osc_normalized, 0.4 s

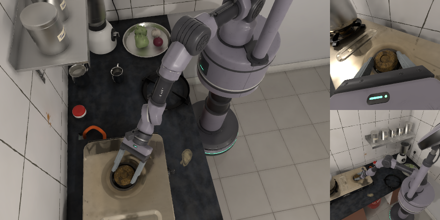R 591 473 120, 54 60 -59, 74 -67 0, 79. Camera 490 777 1104, -9 -49 -87, -98 18 0

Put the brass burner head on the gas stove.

[0.003, -0.003, -0.007, 0.000, 0.000, 0.000, -0.93]
